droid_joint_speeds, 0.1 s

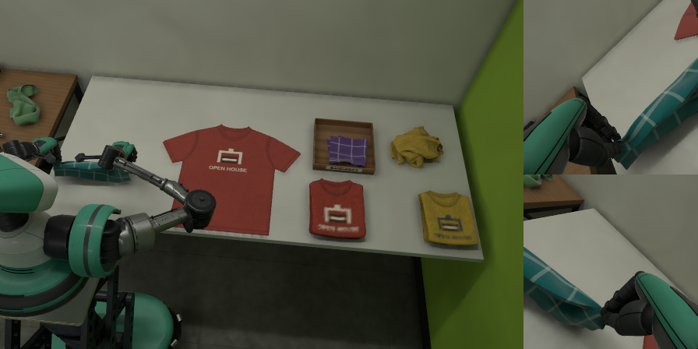R joints 66 52 -66 129 38 -82 64, 468 -102 916, 6 1 -100, 99 13 6, 0, tips 13 42 125, 21 50 125, 2 51 126, -12 47 122, -28 49 109. L joints 52 56 -52 134 36 -82 57, 458 135 917, 7 -1 -100, -99 14 -7, 0, tips 14 -36 125, 21 -49 125, 3 -51 125, -12 -47 122, -28 -49 110. Torso joints 231. Base. Camera -460 -661 2262, 57 3 -82, 9 -100 2

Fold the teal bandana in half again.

[0.16, -0.12, 0.11, -0.21, 0.06, 0.01, -0.15, 1.00, 0.000, 0.000, 0.000, 0.000, 0.000, 0.000, 0.000, 0.000, 0.000, 0.000, 0.000, 0.000, 0.000, 0.000, 0.000, 0.21, -0.15, 0.09, -0.23, 0.05, -0.02, -0.16, 1.00, 0.000, 0.000, 0.000, 0.000, 0.000, 0.000, 0.000, 0.000, 0.000, 0.000, 0.000, 0.000, 0.000, 0.000, 0.000, 0.000, 0.000, 0.000, 0.00]
